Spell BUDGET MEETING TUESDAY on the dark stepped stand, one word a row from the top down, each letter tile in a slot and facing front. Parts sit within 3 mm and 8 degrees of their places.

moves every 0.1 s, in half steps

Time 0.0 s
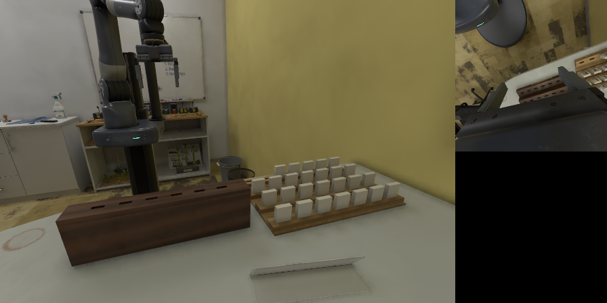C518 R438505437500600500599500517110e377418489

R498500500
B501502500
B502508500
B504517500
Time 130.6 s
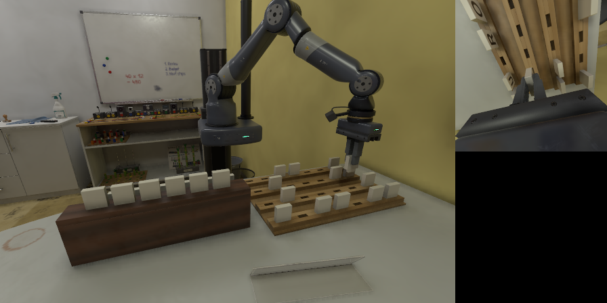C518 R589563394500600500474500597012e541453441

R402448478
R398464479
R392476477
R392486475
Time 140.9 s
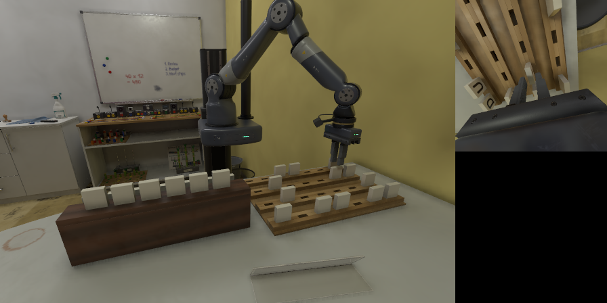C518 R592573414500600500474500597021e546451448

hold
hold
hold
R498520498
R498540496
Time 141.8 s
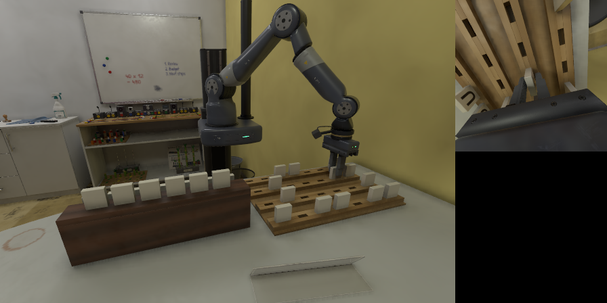C518 R592583414500600500474500597021e550458445

R498498500
hold
R498498500500500500479
R498498502
hold
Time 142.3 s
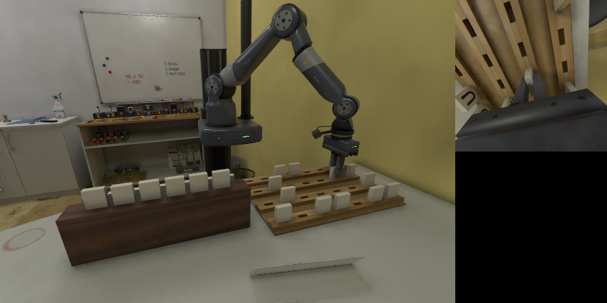C518 R592583414500600500474500597012e550458445

hold
R498494500
R498474500
R494450500
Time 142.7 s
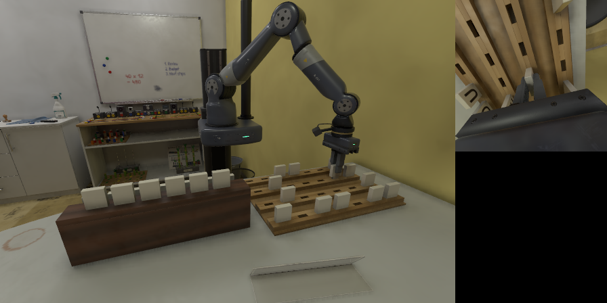C518 R592579414500600500474500597012e549456446

R476432496
R451426489
R425440481
R404462476
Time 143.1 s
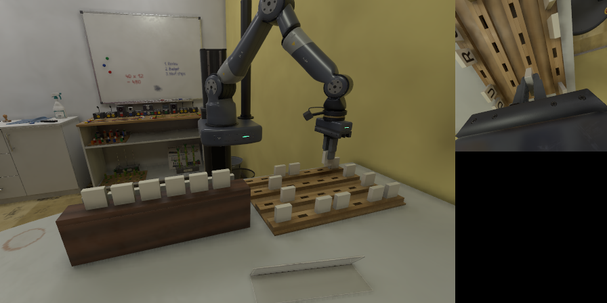C518 R579566411500600500474500597012e539445448

R394480473
R390488473
R390490473
R390490473
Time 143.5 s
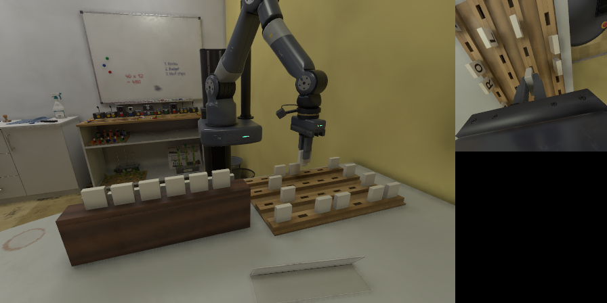C518 R556563404500600500474500597012e526438446

R392492475
R394492475
R392492473
R390492473
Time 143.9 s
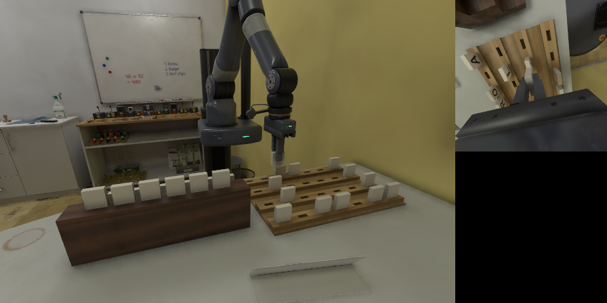C518 R532562398500600500474500597012e513434443

R394492473
R392492473
R394492473
R396492473
